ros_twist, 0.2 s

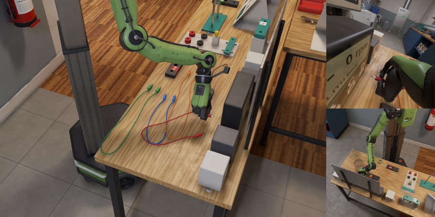R 316 -552 41, 18 -16 -97, -68 -73 0, 0, tips 18 35 106, 20 56 107, 6 45 62, -10 43 55. Base. Camera -130 -1412 1042, 21 67 -71, 95 -30 0

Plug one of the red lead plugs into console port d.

twist: {linear: {x: 0.056, y: -0.050, z: -0.005}, angular: {x: 0.04, y: -0.02, z: 0.00}}
gripper: {position: 0.000}
thumb: {thumb_x: 0.000, thumb_y: 0.000, thumb_z: 0.000}
index: {index_x: 0.000, index_y: 0.000, index_z: 0.000}
middle: {middle_x: 0.000, middle_y: 0.000, middle_z: 0.000}
ring: {ring_x: 0.000, ring_y: 0.000, ring_z: 0.000}
cmd_vel: {linear: {x: 0.000, y: 0.000}, angular: {z: 0.00}}
